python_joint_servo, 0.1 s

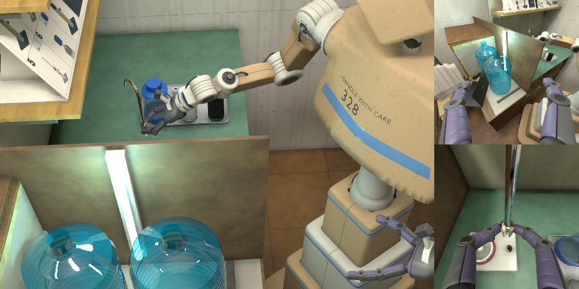R joints -8 25 15 104 -4 -54 127, 435 -552 194, 67 -42 -61, -54 -84 -2, 16, tips 0 -16 145, 0 17 146. L joints 7 67 26 131 -66 28 170, 337 250 477, 38 -83 -41, -91 -42 1, 126, tips 0 75 146, 0 -74 147. Torso joints 663. Base. Camera 897 595 1463, -35 -56 -75, -83 56 -3
right.servo_j([-0.145, 0.441, 0.264, 1.816, -0.069, -0.936, 2.217])
right.gripper.move(0.016)
right.move_thumb(0.000, -0.016, 0.145)
right.move_index(0.000, 0.017, 0.146)
left.servo_j([0.127, 1.170, 0.451, 2.291, -1.150, 0.481, 2.969])
left.gripper.move(0.126)
left.move_thumb(0.000, 0.075, 0.146)
left.move_index(0.000, -0.074, 0.147)
torso.move(0.663)
base.move(0.000, 0.000, 0.000)

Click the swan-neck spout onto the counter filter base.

right.servo_j([-0.064, 0.447, -0.008, 1.726, 0.446, -0.978, 2.061])
right.gripper.move(0.002)
right.move_thumb(0.000, 0.015, 0.128)
right.move_index(0.000, -0.029, 0.114)
left.servo_j([0.125, 1.169, 0.451, 2.290, -1.151, 0.481, 2.966])
